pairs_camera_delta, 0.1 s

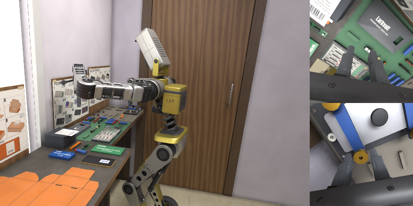R -233 1 1909, -7 97 23, -37 19 -91, 32. L -455 8 1209, -7 97 22, -30 -24 93, 27. Base. Camera 515, 7 -97 -23

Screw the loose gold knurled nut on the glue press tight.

R: position x=+0 y=+0 z=+0 rotation rx=+1.9 ry=-25.7 rz=-6.0 | L: position x=+0 y=+0 z=+0 | base forward=+0 left=+0 turn_left=+0.0
